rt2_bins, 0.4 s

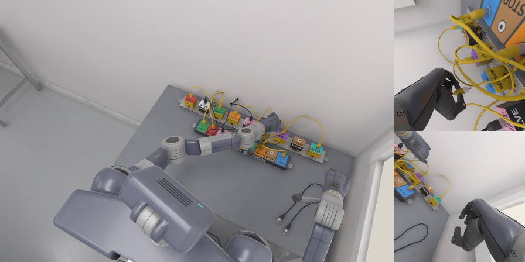R 477 -418 240, 32 -28 -90, 94 15 29, 11, tips 18 28 107, 17 65 108, 6 44 74, -10 40 66, -22 39 60. L 734 -112 135, 84 28 -46, -34 94 -5, 2, tips 18 -34 106, 19 -58 108, 6 -45 62, -10 -44 55, -22 -42 50. Base. Camera -15 -140 1236, 42 24 -87, 45 -89 -3

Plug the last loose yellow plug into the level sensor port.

0 128 128 128 128 128 128 226 128 128 128 128 128 128 128 128 128 128 128 128 128 128 128 128 128 123 129 126 128 255 128 128 128 128 128 128 128 128 129 128 128 128 128 128 128 128 128 128
